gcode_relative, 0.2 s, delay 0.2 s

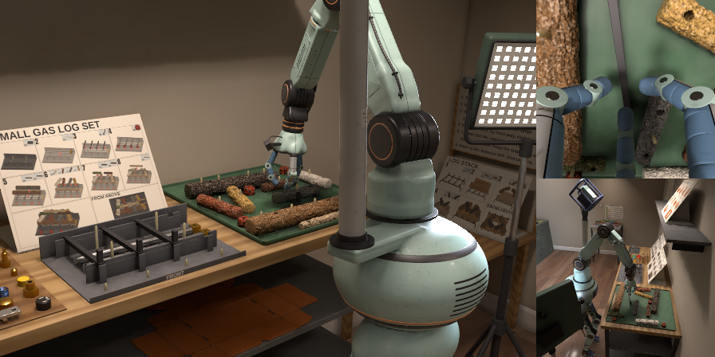R 421 -51 92, 4 11 -99, 91 -41 -1, 32, tips 0 -24 147, 21 12 146, -21 12 146. Base. Camera -848 1095 636, 73 -62 -30, -64 -77 3

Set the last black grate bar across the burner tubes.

G91 G1 X-0.6 Y8.7 Z-12.6 A-1.7 B1.3 C11.7 S31.7
